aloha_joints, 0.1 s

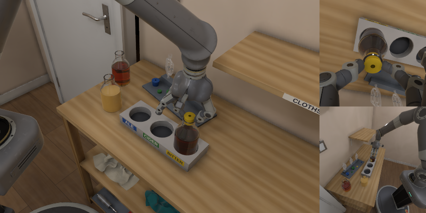R joints 59 26 -3 103 -4 54 -159, 357 -477 194, 13 -2 -99, 23 97 1, 30, tips 0 -28 175, 30 95 176, 0 25 178, -30 94 176. Torso joints 769. Base. Camera -238 -528 754, 72 18 -67, 27 -96 3
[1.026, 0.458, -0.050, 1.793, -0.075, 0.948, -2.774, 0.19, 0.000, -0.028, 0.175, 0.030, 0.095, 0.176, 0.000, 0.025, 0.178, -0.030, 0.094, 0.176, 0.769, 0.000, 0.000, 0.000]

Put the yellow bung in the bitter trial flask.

[1.075, 0.472, -0.001, 1.772, -0.092, 0.984, -2.950, 0.10, 0.000, -0.014, 0.171, 0.030, 0.095, 0.176, 0.000, 0.004, 0.170, -0.030, 0.094, 0.176, 0.769, 0.000, 0.000, 0.000]
